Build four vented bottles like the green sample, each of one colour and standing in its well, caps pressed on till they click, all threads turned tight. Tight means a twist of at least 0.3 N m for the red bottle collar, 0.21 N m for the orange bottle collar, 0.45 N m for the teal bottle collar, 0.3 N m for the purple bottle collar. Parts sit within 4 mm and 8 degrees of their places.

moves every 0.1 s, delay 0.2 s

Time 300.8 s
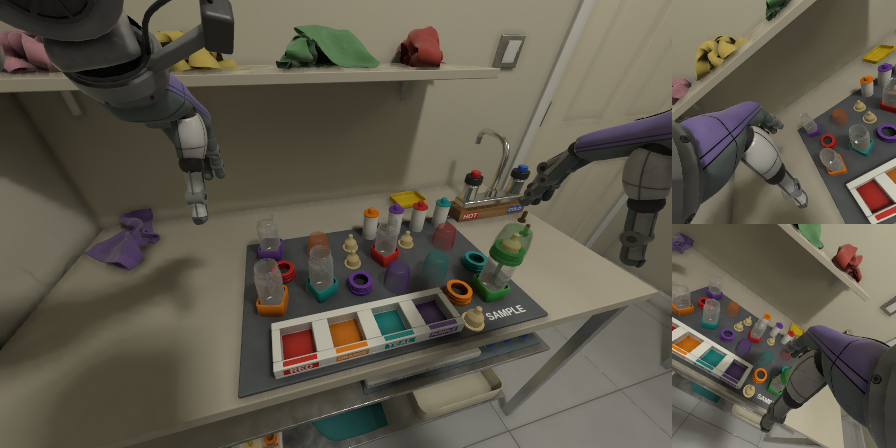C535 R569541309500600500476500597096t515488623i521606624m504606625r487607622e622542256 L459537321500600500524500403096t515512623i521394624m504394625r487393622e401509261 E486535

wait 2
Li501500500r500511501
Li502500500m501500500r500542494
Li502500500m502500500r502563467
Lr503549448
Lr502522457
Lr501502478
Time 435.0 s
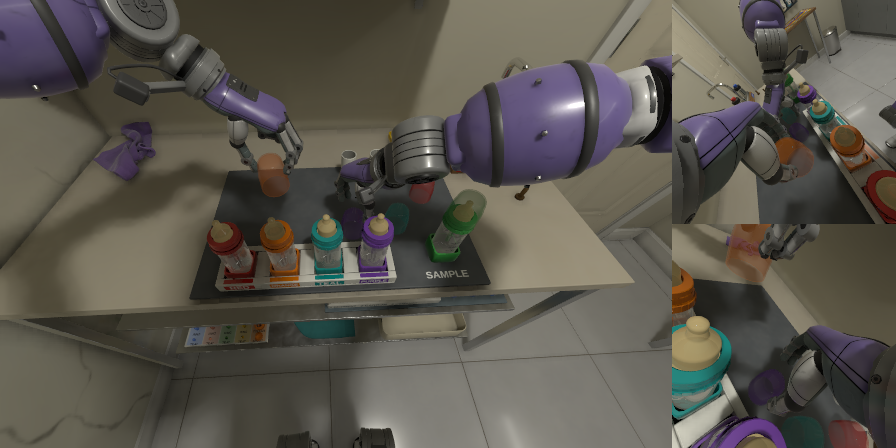C553 R510599336501600500447500585062t515508624i524585625m506586625r490540566e589520294 L473565327500600501400500502038t515480624i524427625m506428625r490458557e398508276 E497553

R500500500 L503498469498513500500
L502507484499507500500
L501510494499503500500
hold
hold
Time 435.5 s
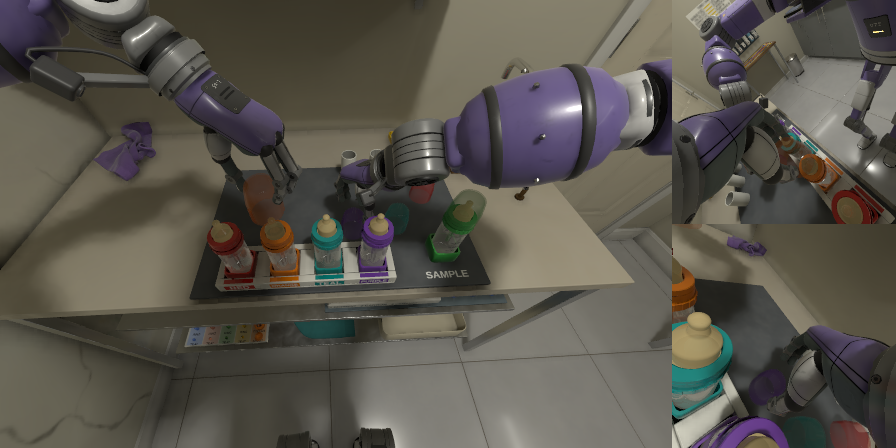C553 R510599336501600500447500585062t515508624i524585625m506586625r490540566e589520294 L474562311500600500403500525038t515481624i524427626m506428625r490457556e395508273 E497553

R500501500 L500501501t502476494
R500506501 L501508501
R499512501 L502517501
R499517501 L501522500
R500519500t500504500i500497500m500497500 L501521500
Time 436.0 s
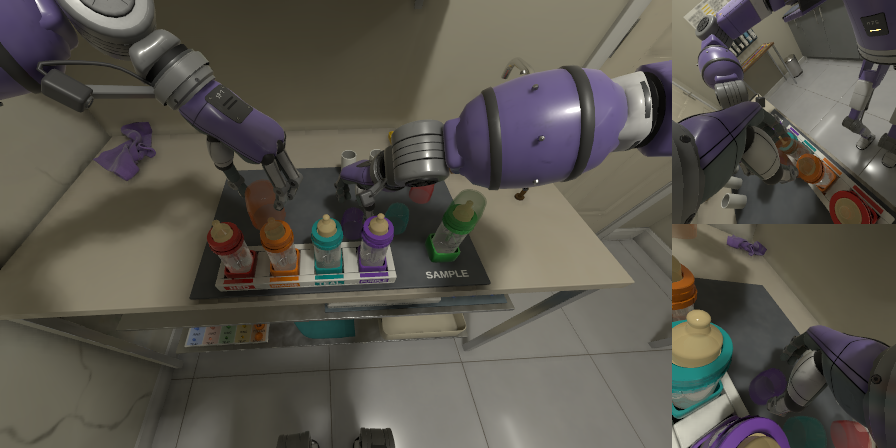C553 R510600336501600500447500585062t515508624i524585625m506586625r490540566e588522294 L474565311500600500403500525038t515481624i524427626m506428625r490457556e396510274 E497553

R500516500t500509500i500491500m500492500 L500517500i498513497m500512496e500506502
R500510500t500513500i500488500m500488500 L500513500e502501502
Rt500511500i500489500m500488500e499500501 L500511500t503474494e501501502
Rt500502500i500499500m500499500 L500512500t503472493i498514497
Rt501513498i499495499m500497498r500500498 L500512501t503471492i498515496m500513495
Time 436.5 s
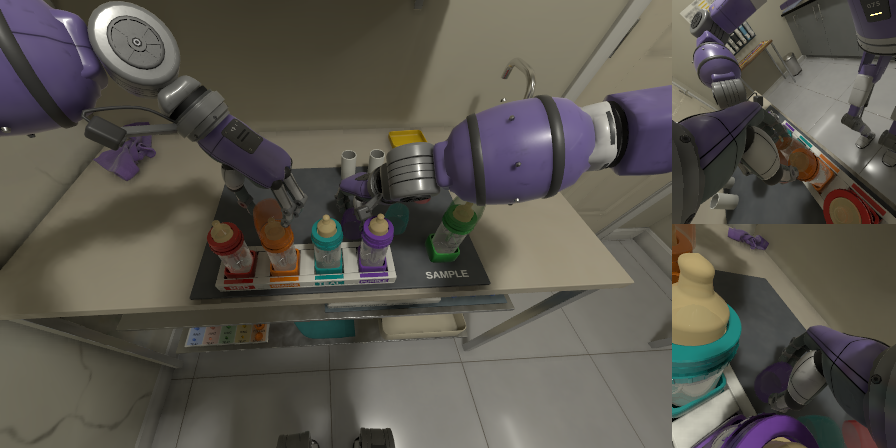C553 R509607336500600500447500585044t515517624i524576625m506576625r490540566e588526295 L474574311500600500403500525040t515482624i524426626m506427625r490457556e396512275 E497553

R500500500t502525494i498490498m500492497r500500497 L499514500t503470492
R500491500500499500500t503528492i498486497m499488496r500500497 L500513500
R500479500500497500500t503528492i498483496m499485496r500500497 L499515500t503469492m500513496
R501463499500494500500i499482497r500500497 L499515500t502469492i498516497m500514496
R501451496500490500500r500500497e510463490 L498513500
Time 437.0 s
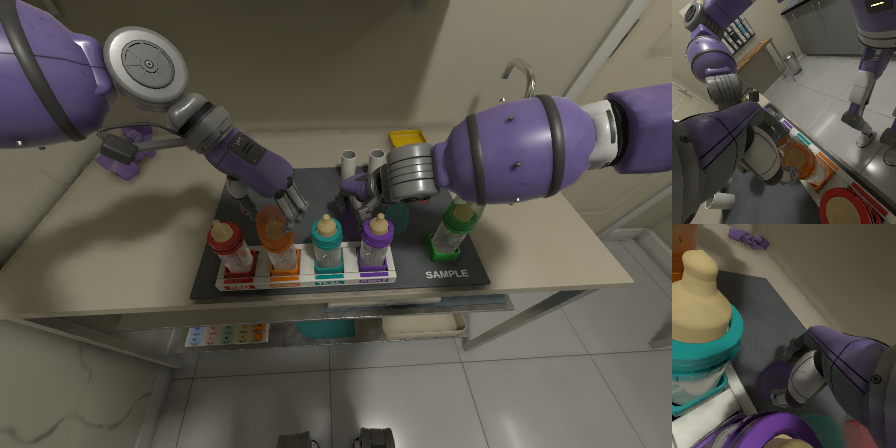C553 R510605336501600500446500584039t515521623i523576625m506575625r490540563e588523295 L475577312500600501403500525041t515483624i525427625m506428624r490457556e396514276 E497553

R503447492499488500500t503527492r500500497e511460485 L498508499499501500500e500506501
R504445488499488500500e513462481 L498502500e499499501
R506448483499488500500t503528492i498485496r500501498e516468478 L499497500
R508449477500488500500e519474475 L500494500
R510452471500487500500e522483473
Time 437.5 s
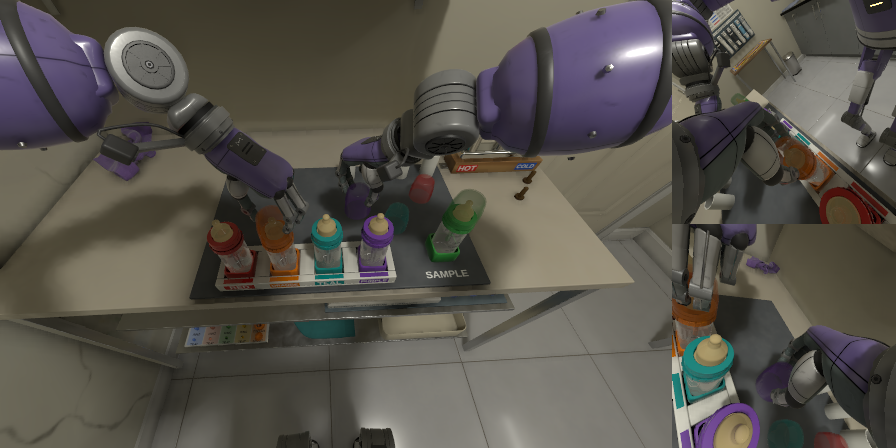C553 R511580332501600500432500573037t515521624i524573626m506573625r490540558e594505287 L475577311500600500403500526041t515483624i525426625m506427625r490457556e396513276 E497553

R512459467499488500500t503527493m500489497r500501499e525497474 L500497500
R512473467499489500500e524505477
R511488470499491500500
R507503480499494500500t502525493i499486497r500501499
R504510490499497500500i499487497
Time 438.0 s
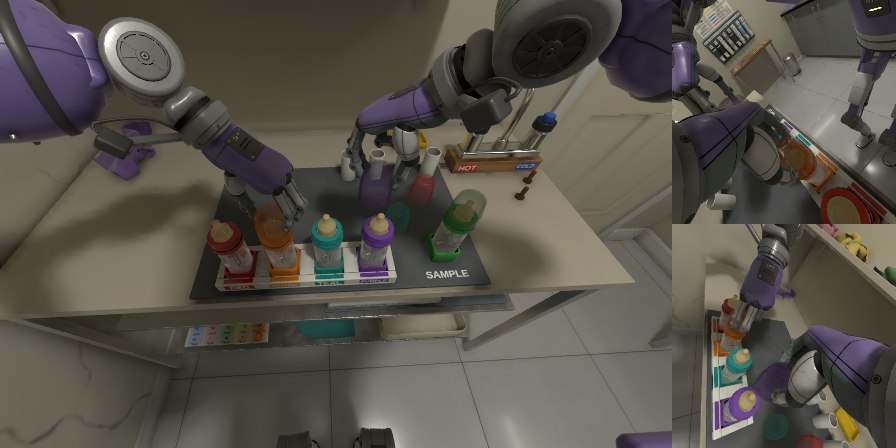C553 R516560317500600501418500558037t515521624i524573625m506573625r490542557e606503274 L474575311500600500403500526041t515483624i525427626m506427625r490457556e396513276 E497553

R501509497t502524493m500490497
R500504500
hold
hold
R501508500 L500502500
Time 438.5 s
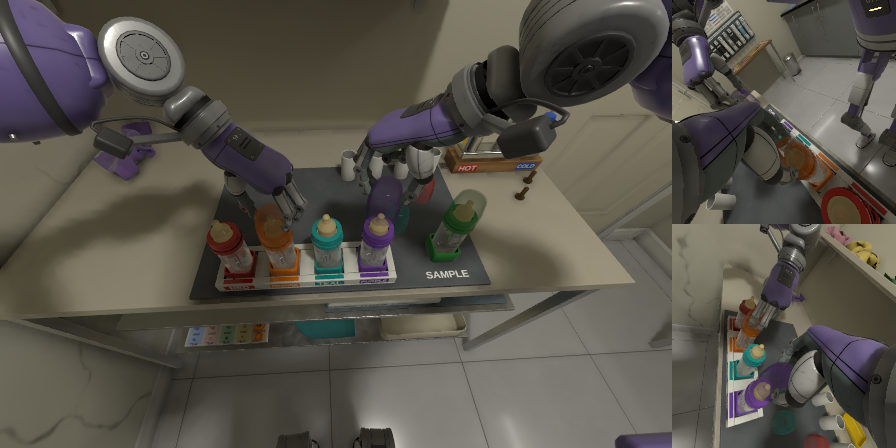C553 R518563313500600500416500554037t515521624i524573625m506573625r490543556e607505273 L474575311500600500403500526041t515483624i525427626m506427625r490457556e396513276 E497553

R501516501 L500505500t502476495i497512498m500511497
R501522501 L500505500500499500500t501492499i499504499m500504499
R501522500 L500503500500498500500t500501500i500499500m500499500
R500518499t503526493i498486497m500489497 Lt500501500m500499500
R500513500t503528493 L500499500500499500500
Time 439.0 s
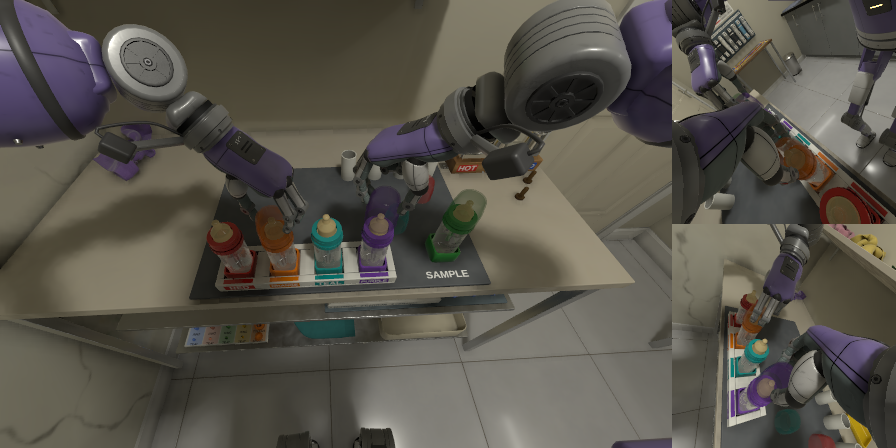C553 R518571313500600500416500554039t514520624i524574625m506574625r490543556e608508275 L475577311500600500403500525044t515484624i525425626m506426625r490457556e396513276 E497553

R500511500t503529492i498484496m500488496 L500491500t500501500i500499500m500499500
R501512500500500499500e497500503 L500484501t500504500i500495500m500496500r500500501
R501516500i498485496 L503482509500498500500t500508500i499489500m500490500r500502505
R500513501t504531491 L506486519500496500500t500506500i499491500m500491500r500501505
R500514500 L510497534500494500500r500501505
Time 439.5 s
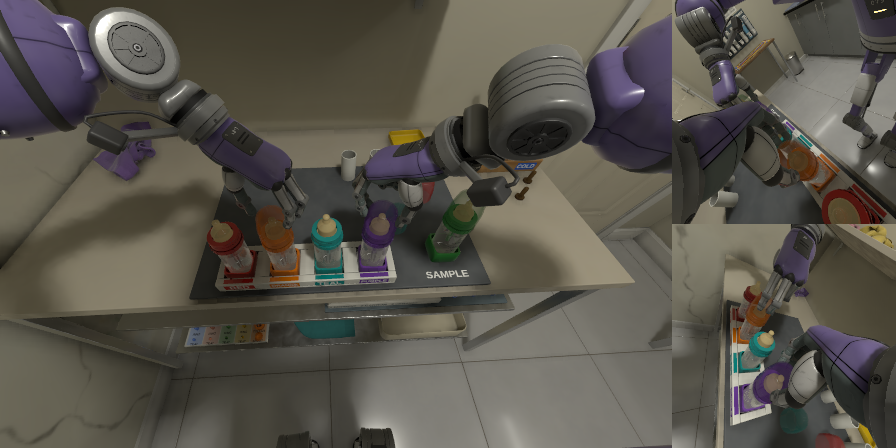C553 R518577313500600500416500554040t514519624i525574625m506574625r490543556e607510276 L475572312500600500403500523054t515489624i525419626m506421625r490458557e396511275 E497553

R501516500 L513507546500492500500r500501505e526501524
R501516500 L514514550500491500500i499500500r500501505
R502514499 L513515545500492500500
R502508499 L509515532500494500500t500499500
R502502500 L505512519501496500500
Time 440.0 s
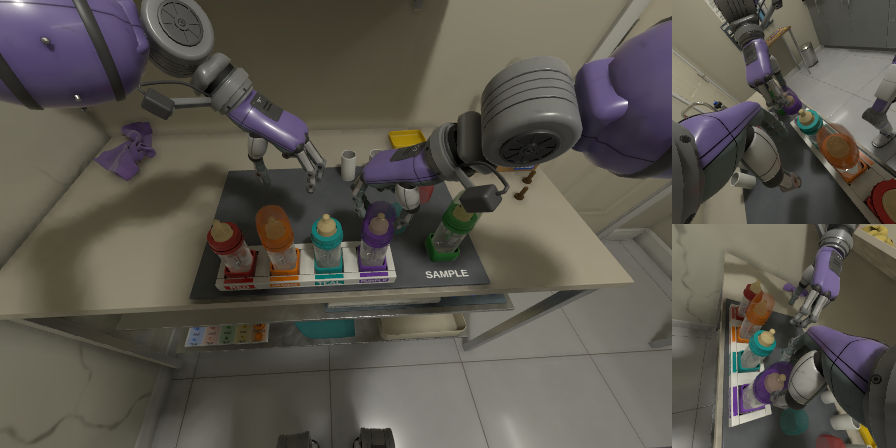C553 R518578314500600501416500554041t514518624i525574625m506574624r490543556e607510277 L481574333500600499401500510063t515493624i524414626m506415625r490460565e408514287 E497553

R501498500 L502507509
R501495499
R501495499
R500496500t503530491m500486496
hold
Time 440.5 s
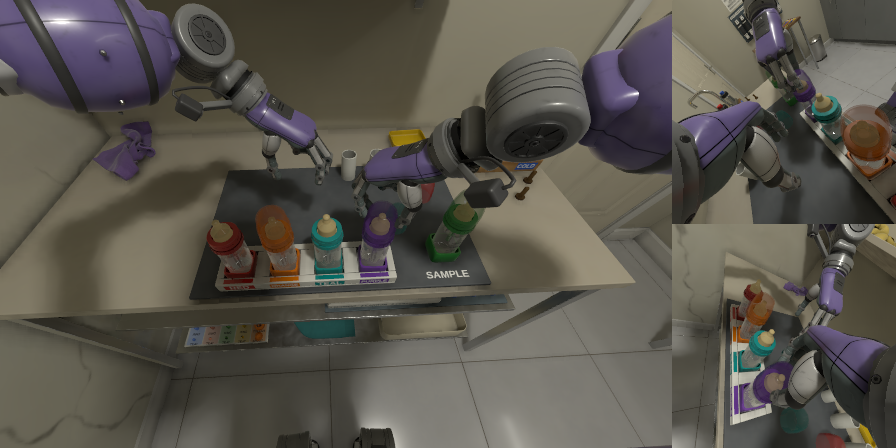C553 R518576313501600500416501554040t515519624i525574625m506574625r490543556e607510276 L482577337500600500400500507062t515492624i523414626m506415625r490460566e410516288 E497553

hold
hold
hold
R500503500
R500505500t502523495i498488498m500490497
R500505500500499500500t500508499i499496500m500496499
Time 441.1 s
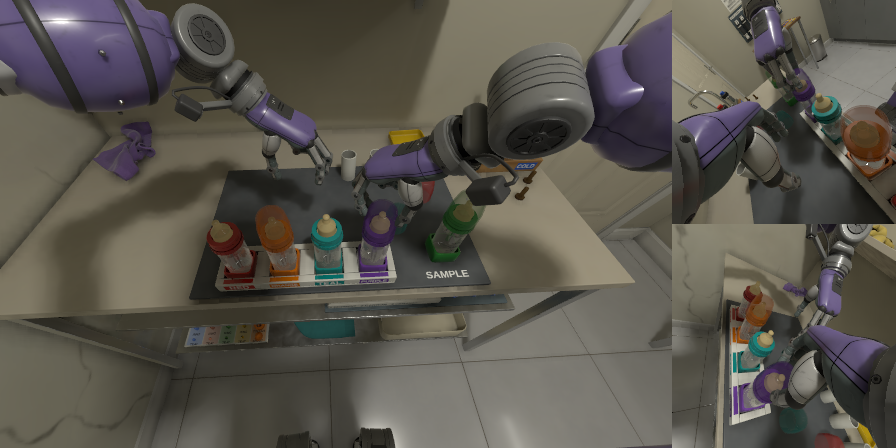C553 R518576313501600500416501554040t515519624i525574625m506574625r490543556e607510276 L482577337500600500400500507062t515492624i523414626m506415625r490460566e410516288 E497553

R500502500500498500500t500499500i500501500m500501500
R500501500500498500500t500499500i500501500m500501500
R500500500
R501492500t500499500m500501500
R501483501t500496500i500504500m500504500
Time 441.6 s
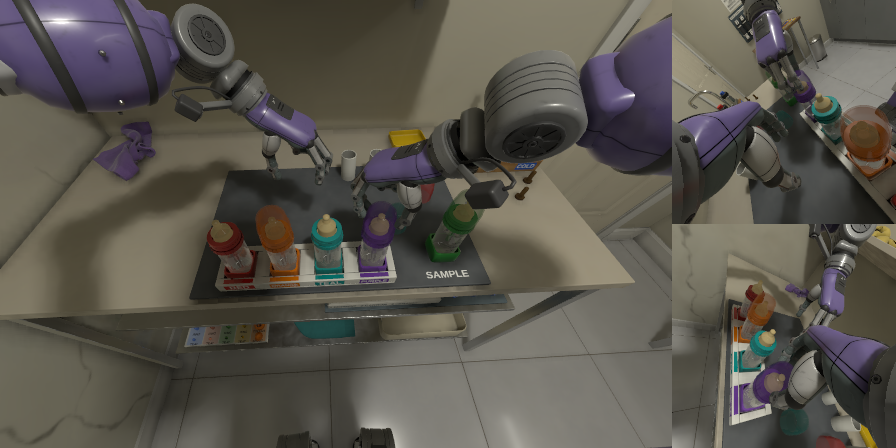C553 R518577313500600500415500552045t515517624i525577625m506576625r490543556e607510276 L482577337500600500400500507062t515492624i523414626m506415625r490460566e410516288 E497553

R504477506t500490500i500510500m500510500r500498504
R510480514t500492500i499509500m501508500r500497506e503492493
R521493529i499504500r500498506e505500494 L500500500
R531508543t500499500r500500506e505510498 L502500500
R537520551e503518503 L510500501
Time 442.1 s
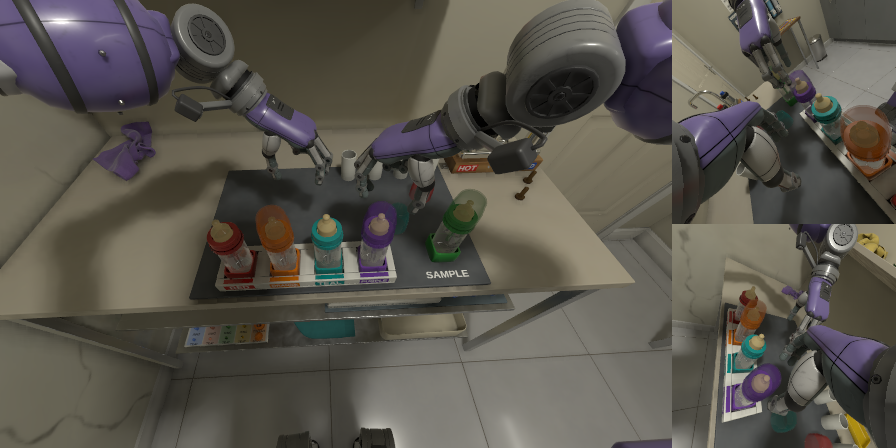C553 R522569319500600500415500552062t515508624i524586625m506585625r490540561e609508273 L482577337500600500400500507062t515492624i523414626m506415625r490460566e410516288 E497553

R538525551r500500503e499517507 L521502501
R537529551 L538507502
R536530550 L553513503e540502520
R536533549 L564520503e550506522
R535533548 L566522503e554511520
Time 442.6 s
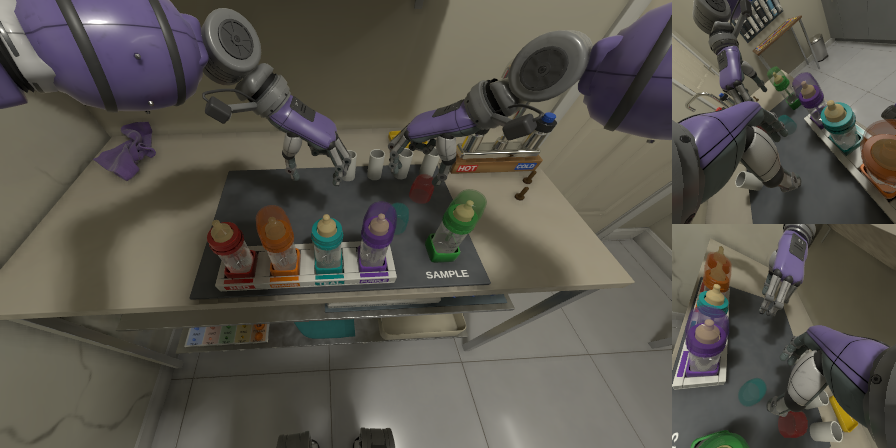C553 R541582345500600499415501552063t514508624i524585625m506586625r490540566e607518278 L497580338500600500400500507062t515492624i523414626m506415625r490460566e421516294 E497553

R530532540 L565525503e556516516
R523527532 L562524504
R514522520 L553524502
R506515509 L540520502
R501508502 L524517501
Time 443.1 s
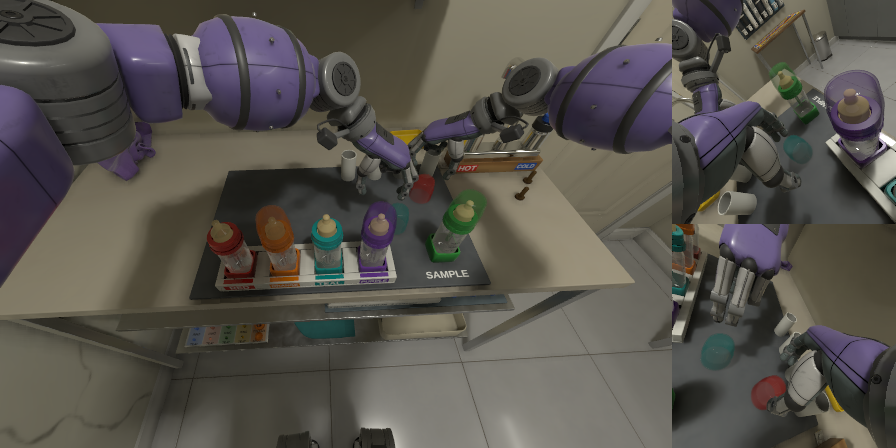C553 R555596363500600499415500552063t514508624i524585625m506586625r490540566e599529286 L528592339500600499400500507062t515492624i523414626m506415625r490460566e448524301 E497553

L510515500
L502509500
hold
hold
hold
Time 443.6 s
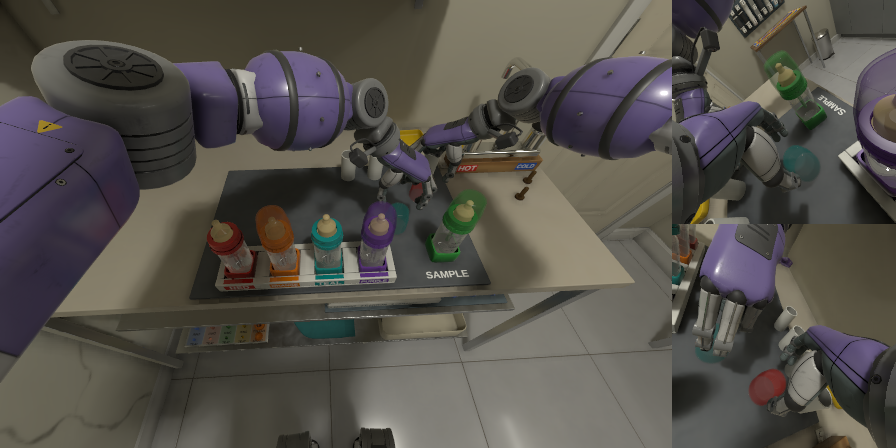C553 R555598364501600500415500552063t514508624i524585625m506586625r490540566e599530287 L535598340500600500400500507062t515492624i523414626m506415625r490460566e455529301 E497553

L499507501
L499514501
L500520500e504510499
L501520499t500497500i500501500m500503500
L500517500t500492500i500507500m500508500
L500510500t500488500i500511500m500512500
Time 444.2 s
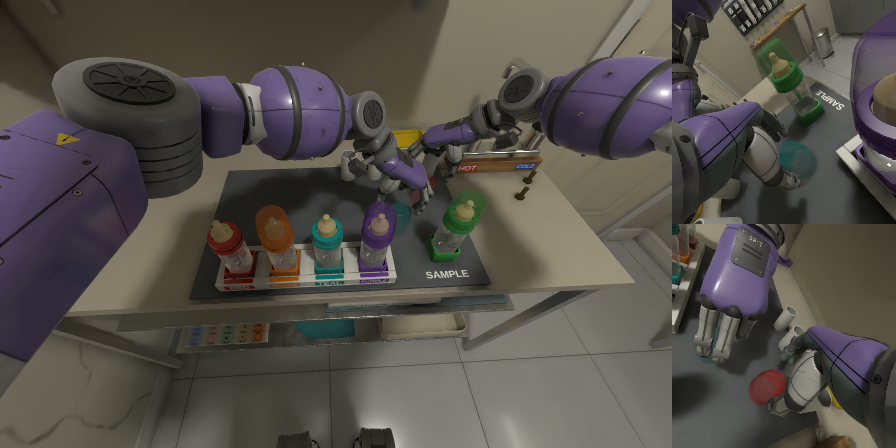C553 R555598364501600500415500552063t514508624i524585625m506586625r490540566e599530287 L535605340500600500400500507061t515491624i523415626m506416625r490460566e456533301 E497553

L500504500t500489500i500511500m500512500
Lt500492500i500505500m500505500
Lt501496499i500502499m500502499
L499499500t502484496i499507498m500507497r500500498
L499490500t502474493i499513497m500512496r500500497
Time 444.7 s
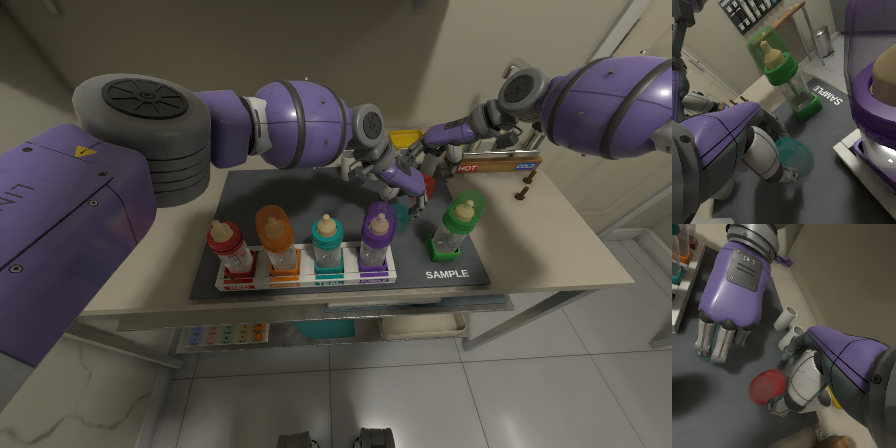C553 R555598364501600500415500552063t514508624i524585625m506586625r490540566e599530287 L535607340500600500400500507043t515483625i524424626m506426626r490460566e457535301 E497553

L500477501t502471492i499514497m500514495r500500497
L501458500t502471492i499516497m500516495r500500497e495472502
L500443500r500500497e494462501
L500432500i498516497r500500497e494458499
L500428500i498514497m499514496r500500497e495458496
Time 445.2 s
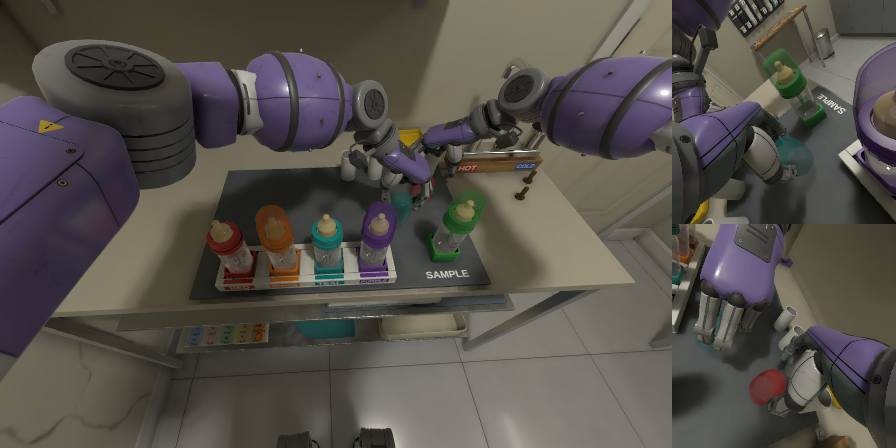C553 R555598364501600500415500552063t514508624i524585625m506586625r490540566e599530287 L535592340500600500400500506037t515480624i524427625m507428625r490459561e454525301 E497553

L499432499
L496433496499502500500i499513497m499513496r500499498
L483448487499506500500t502474493m499512496r500499498e481479495
L468464477500510500500t502475493i499512497e464486495
L452480468500514500500t501475494r500499499e447493492
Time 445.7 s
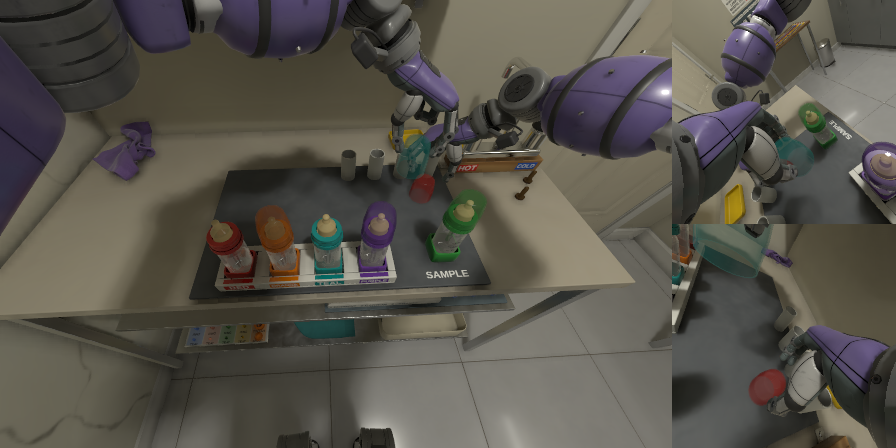C553 R555598364500600500415500552063t514508624i524585625m506586625r490540566e599530287 L532559338500600500401500510037t515480624i524428625m506429625r490459557e450508299 E497553

L445494462500517500500t501476494i499511498m500511497e445498490
L443501459499519500500r500499499e443502485
L444504459499519501500e448505483
L453512466499516501500e457509484
L464521474499512501500t502478494
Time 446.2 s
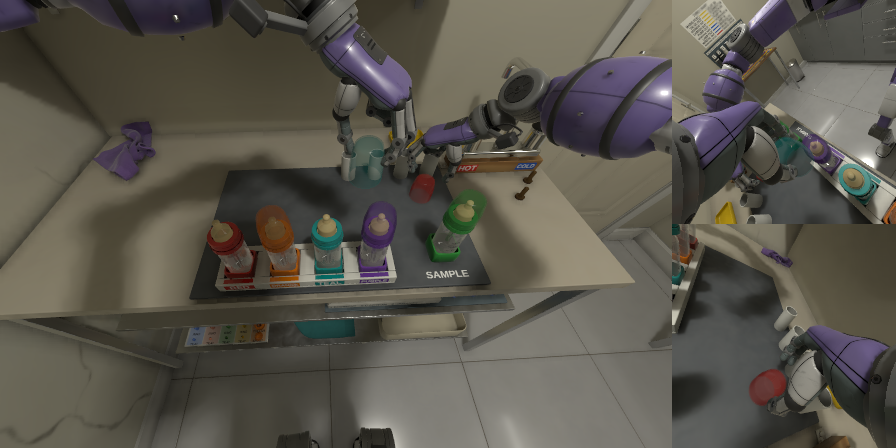C553 R555598364500600500415500552063t514508624i524585625m506586625r490540566e599530287 L506554319500600501407500538037t515480624i524427625m506428625r490457556e422506292 E497553

L481522486499507500500t502478495i499511498m500511496
L492519494t502479495
L499511499t502478495
L500505499
hold
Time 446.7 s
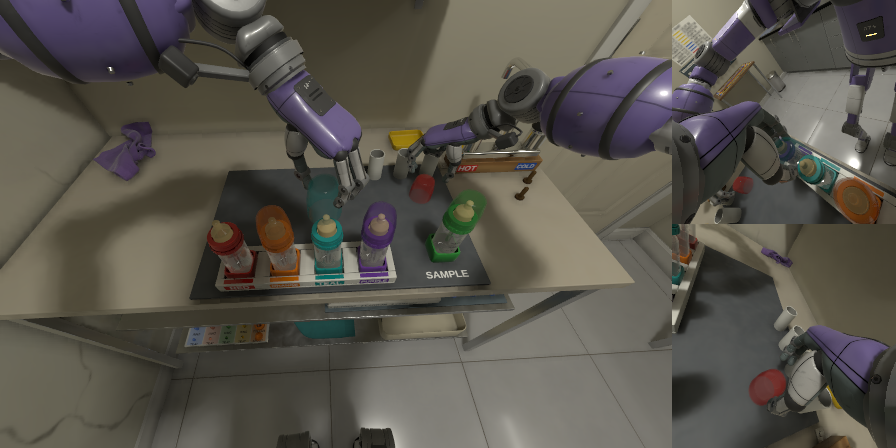C553 R555599364501600500415500552063t514508624i524585625m506586625r490540566e599530287 L496563312500600500412500548037t515480624i524427625m507428625r490457556e413512289 E497553

hold
L501509501
L502517501
L502522500e502509503
L501522499e501507502
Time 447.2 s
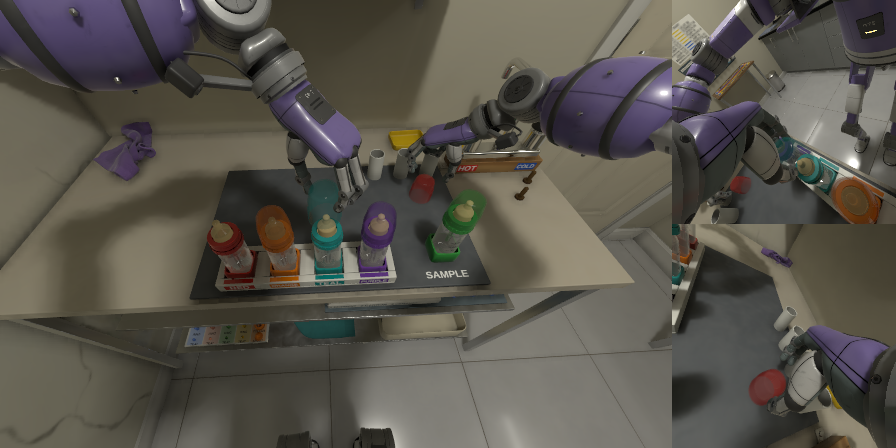C553 R555598364501600500415500552063t514508624i524585625m506586625r490540566e599530287 L496566312500600500412500548037t515480624i524427625m507428625r490457556e413514290 E497553

L500518500
L499513500
L500510500t502474493i498512497
L500512500
L500515500t503471492i498515496m499514495
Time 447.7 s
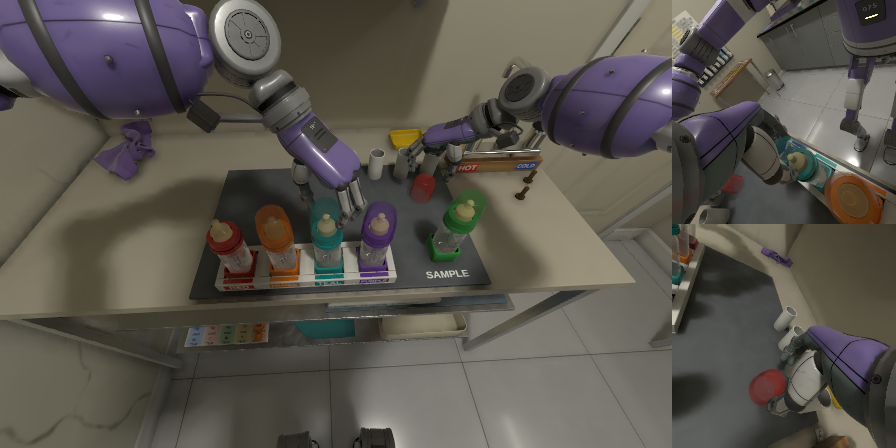C553 R555598364501600500415500552063t514508624i524585625m506586625r490540566e599530287 L496573312500600500412500548040t515482624i524426626m507427625r490457556e414516290 E497553

L499519501t503470492i498516496m499515495
L499520501i498517496m499516495
L499515500i498515497m500514496
Li498515497m500514496
hold
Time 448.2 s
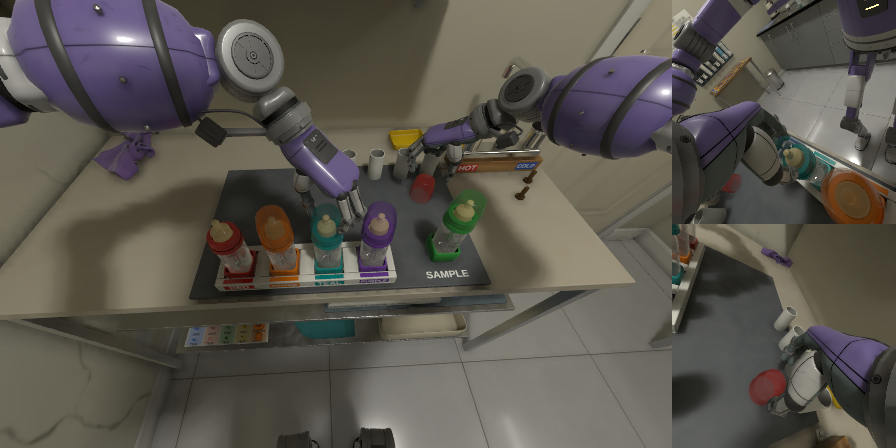C553 R555598364501600500415500552063t514508624i524585625m506586625r490540566e599530287 L497577312501600501412501548041t515483624i524427625m506428624r490457556e414519291 E497553

L499507500e502500501
L499501500e501496500
L499497500
L499494499
L499494499
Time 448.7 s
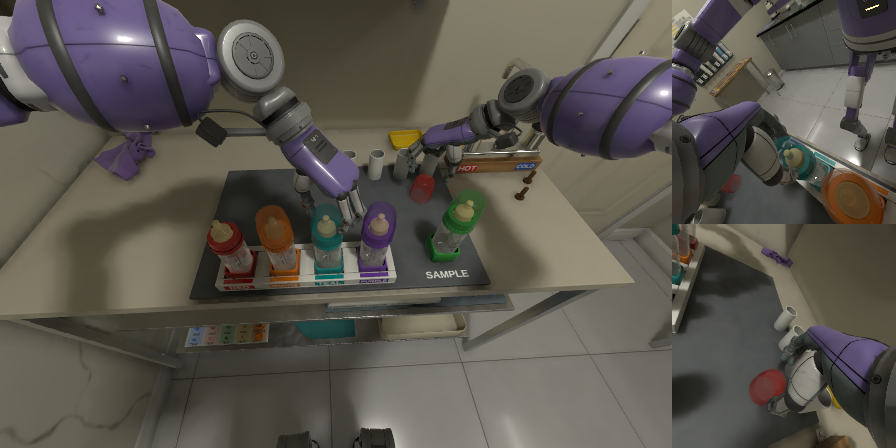C553 R555598364501600500415500552063t514508624i524585625m506586625r490540566e599530287 L496577312500600500412500548041t515483624i524426625m506428625r490457556e414518291 E497553

L500496500
hold
hold
hold
hold
R500506500 L500502500
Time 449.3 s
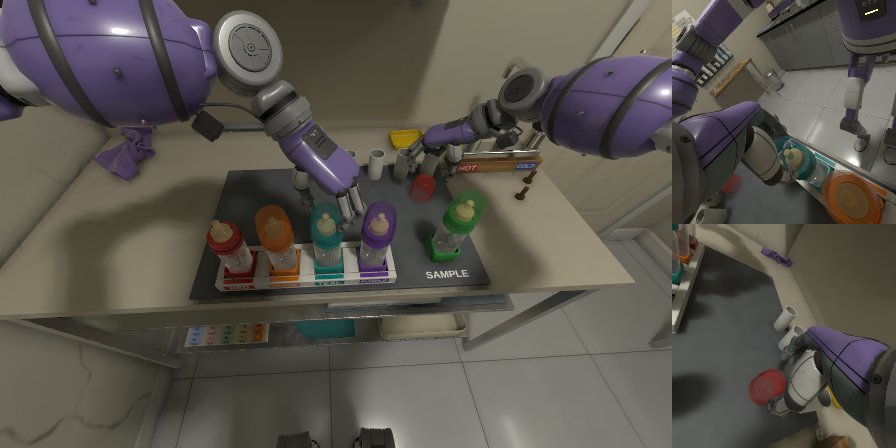C553 R555598364501600500415500552063t514508624i524585625m506586625r490540566e599530287 L496576312500600500412500548041t515482624i524426625m506427625r490457556e414517290 E497553

R499513501 L500505500t502476495i499512498m500511497
R499519501 L500505500500499501500t500492499i500504499m500504499
R500520500t501503500i500497500m500497500 L500503501500498500500t500501500i500499500m500499500
R501516500t501509500i500491500m500492500 L500501500500498500500t500501500
R500510500t500512500i500488500m500488500 L499499500
R499505500t500511500i500488500m500488500 L499490500t501500500i500499500m500499500
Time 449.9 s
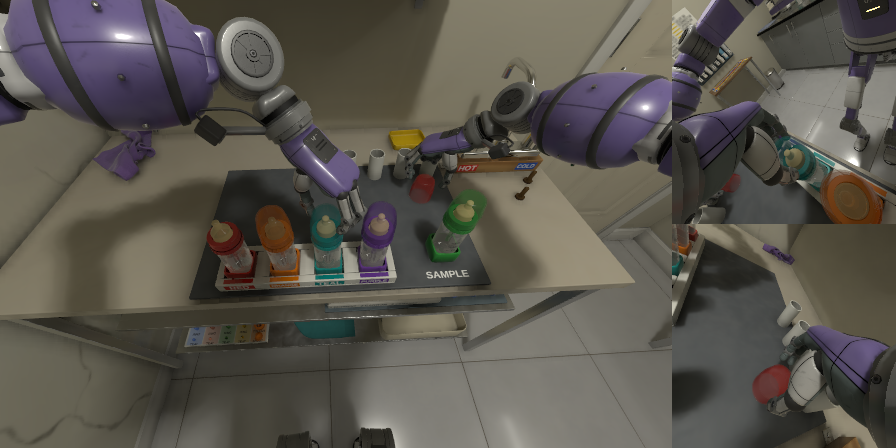C553 R555606364501600500415501552059t515509624i524583625m506584625r490540566e598535287 L496577312500600500411500547044t514485624i524425625m506426625r490457556e413518290 E497553

R500502500t500508500i500495500m500495500 L498480500500499500500t501503500i500495500m500495500
Rt501505499i499498499m500499499 L488471501500494500500t501508500i500489500m500489500r500502504e488483490
R500500500t502517497i499494499m500495498r500500498 L474468503500489500500t500512500i500485500m500485500r500503506e476481480
R499492499t502527493i498487497m499489496r500500497 L454471506500483500500t500513500i500486500m500485500r500502508e463484469
R497481498500501500500t502528493i499485497m499487496r500500497e504485499 L440477507500480500500i499492500
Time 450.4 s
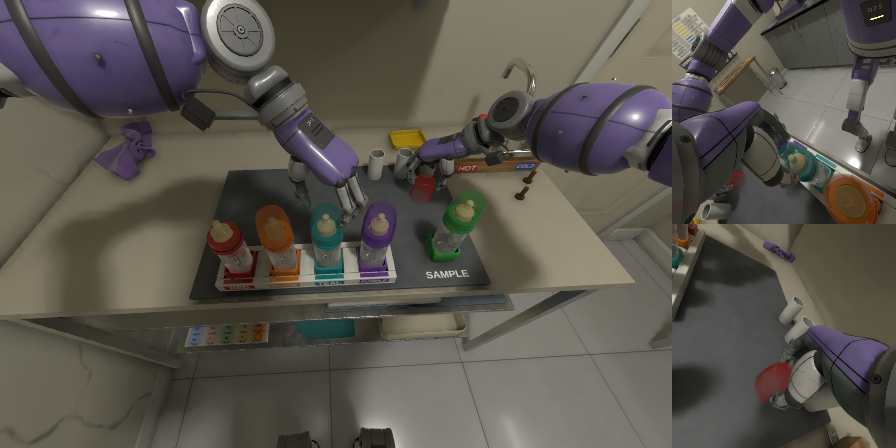C553 R555607364500600500415500552043t515517624i524575625m507575625r490540566e597535288 L493568312500600500409500541058t515490624i524416625m506418625r490459558e408513286 E497553

R488466493500503500500t502529492i498482496m499484496r500500497 L432482508500478500500t500504500r500500504
R476454488500505500500r500500497 L428485509500477500500
R463453481500506500500r500500497 L427490508499477500500
R456457477500506500500r500500497e501464496 L428491508500477501500e471507455
R452462474500506500500i499486497m500488496r500501497e495463499 L430493509500477501500e478506460
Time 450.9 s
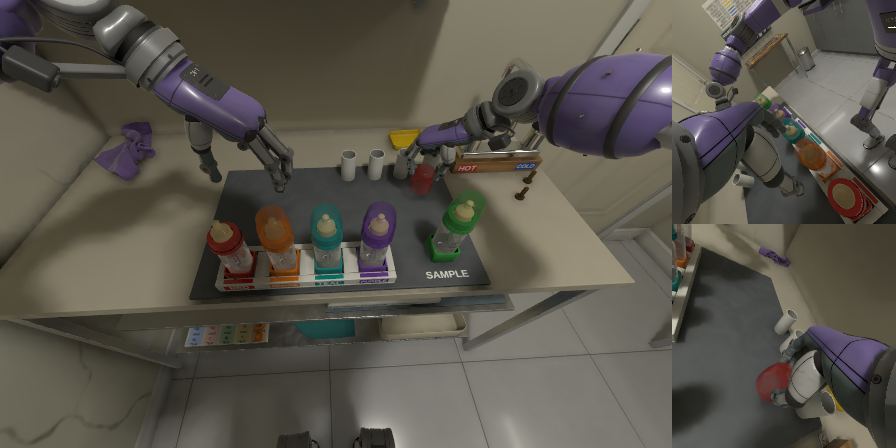C553 R548593361501600500417500556037t515520624i523572625m506572625r490540561e601523285 L461558316501600500400501505080t515501625i523406625m506406625r490460566e386513264 E497553

R449464473499506501500t502527493e489463502 L431495509500478501500e483507464
R448469472499506501500t502526493i499487497m500489496r500501498 L438498507499481500500e488508473
R445470471499506500500t502524494i499488497m500489497r500501499 L447500506500483501500
R444472471499507500500t502523494m500490497e475470508 L463502505500488501500
R445475471499507500500t502522494i499489497r499501499e474479510 L478504503500493501500
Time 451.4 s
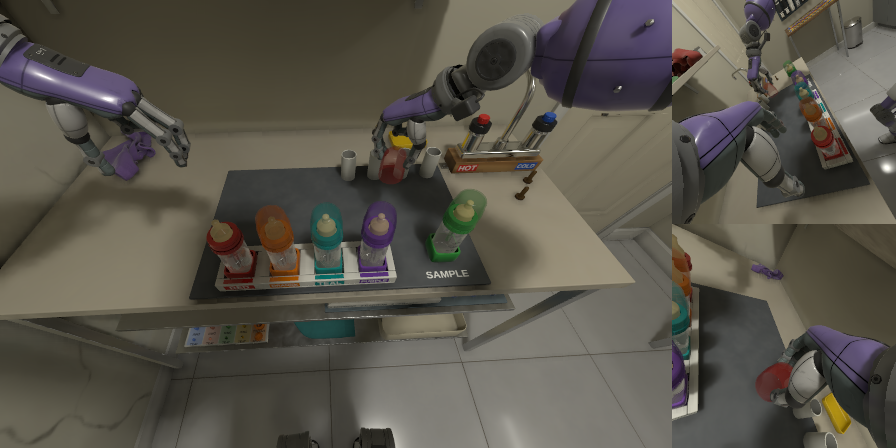C553 R523574347501600500424500565037t515520624i523572625m506572625r490541557e595504286 L427555320501600500405501468080t515501625i523406625m506406625r490460566e378517246 E497553

R445476471500506501500t502521495i499489498m500491497r499501499 L490503502
R444477470500506501500
R443479469500507501500t502523495m499490497 L500500500500500500500
R441481469499507501500e450474507
R442485470499506500500e446475504
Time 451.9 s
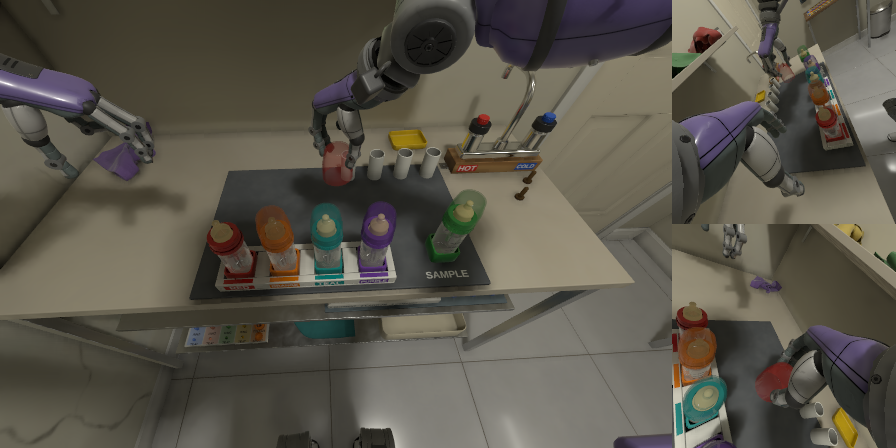C553 R494561332501600500431500573037t515520624i524572626m507572625r489543556e577492291 L418556321500600500409500459080t515501625i523406625m506406625r490460566e377518244 E497553

R442488469500506500500e444482503
R442494469500506500500t502522495m500490497e446501510
R443499470500506501500e447513513
R453510476500506501500t502521495m500491497e452514509
R467519482500504501500i499489497
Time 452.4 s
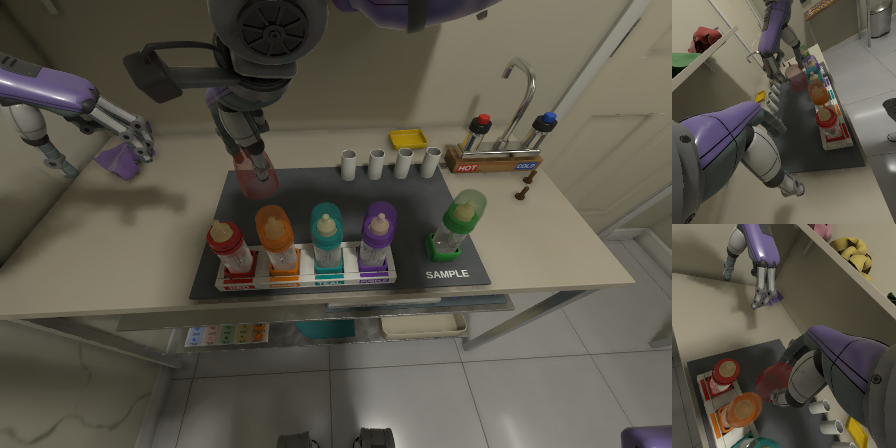C553 R464555316501600500440501580037t515520624i524572626m506572625r489543556e549487295 L419556321500600500409500459080t515501625i523406625m506406625r490460566e377518244 E497553

R482520489500502500500
R493515496500501500500
R499509500t502523495m499490497
Rt503524494i498488498m499489497
hold
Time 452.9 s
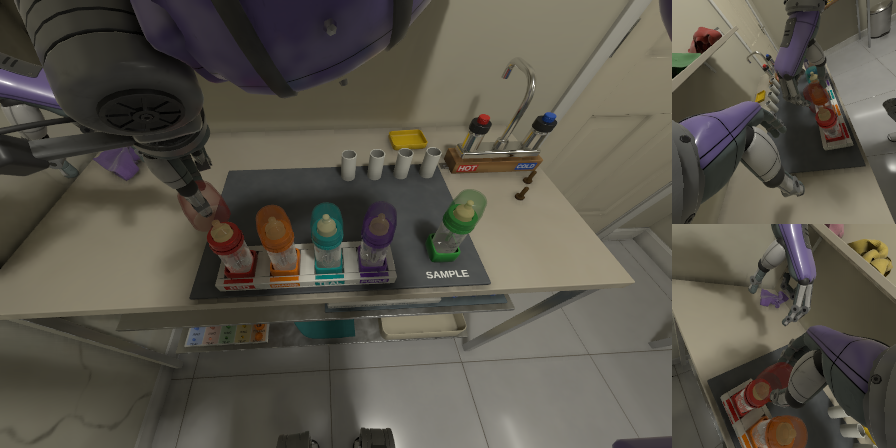C553 R452563309501600500444500583037t515520624i524572625m506573625r489543556e538492296 L419556321500600500409500459080t515501625i523406625m506406625r490460566e377518244 E497553

Ri499488497 L500500500
R500501500
R500507501
R500514501500501500500t502523494
R500520501
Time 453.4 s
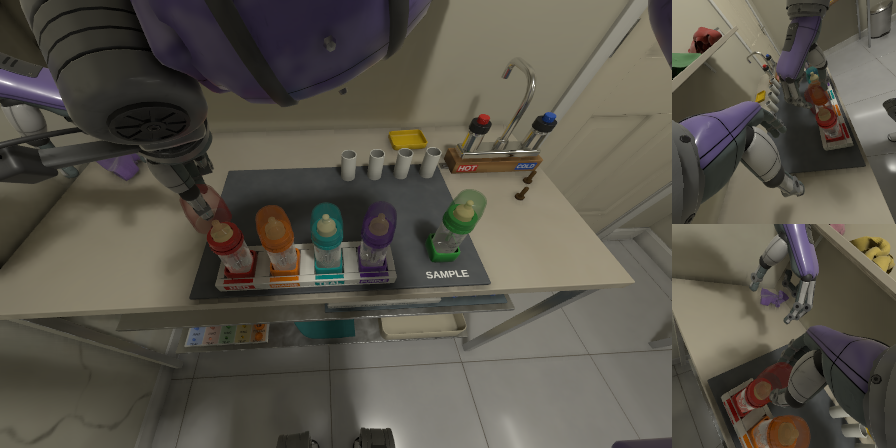C553 R452564309501600500444500583037t515520624i524572625m506572625r489543556e538492297 L419556321500600500409500459080t515501625i523406625m506406625r490460566e377518244 E497553

R500521500
R500518500
R500513500t502526493i498487497
R500511500t502528493m500488496e502514506
R501512500t502530492i498486497m500487496e501518507
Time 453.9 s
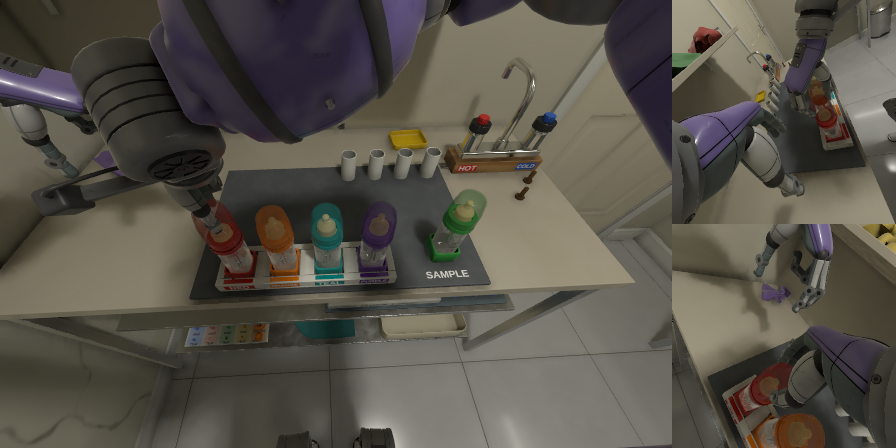C553 R452573310501600500445501584039t515518624i524572625m506573625r489543556e536497299 L419556321500600500409500459080t515501625i523406625m506406625r490460566e377518244 E497553

R501517500t503532491i498485497m500487496e500516506
R501519501
R500514500t503531491
R501516499m500486495e501515505
R501516500
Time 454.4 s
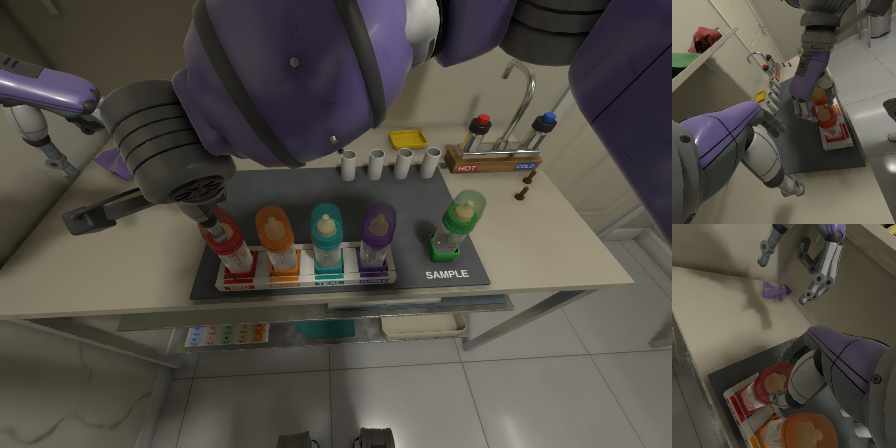C553 R452577310500600500445500584040t515517624i523573625m506573625r489543556e536503301 L419556321500600500409500459080t515501625i523406625m506406625r490460566e377518244 E497553

R501514500
R501508499e501511503
R501502499
R501498500
R501495500
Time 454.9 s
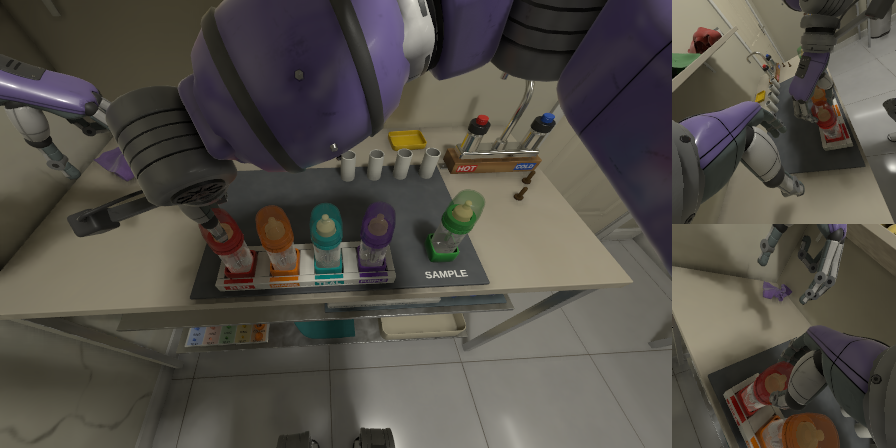C553 R452577310500600500445500584041t514517624i523573625m506573624r489543556e537506302 L419556321500600500409500459080t515501625i523406625m506406625r490460566e377518245 E497553

R501495499
R500496500
hold
hold
R500502500
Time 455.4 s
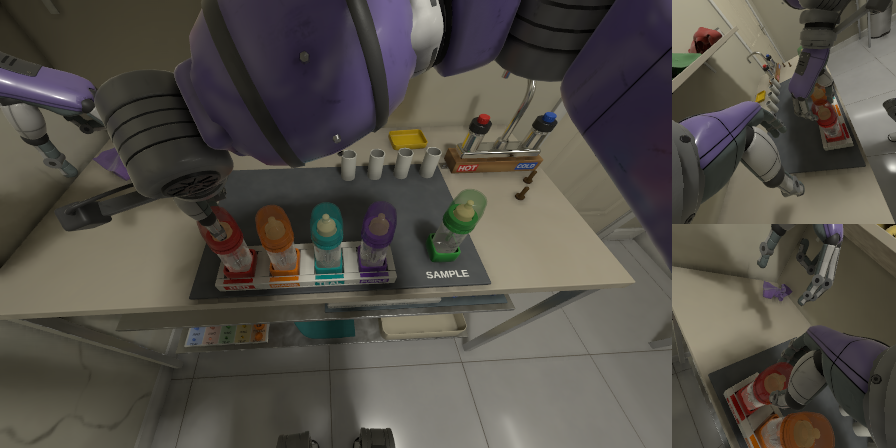C553 R452576310500600500445500584041t515517624i524573626m506574625r489543556e537505302 L419556321500600500409500459080t515501625i523406625m506406625r490460566e377518244 E497553

R500505500t502524495i499488497m500489497
R500505500500499500500t501508499i500496499m500496499
R500502500500498500500t500499500i500501500m500501500
R501501500500498500500t500499500i500502500
R500500500m500501500
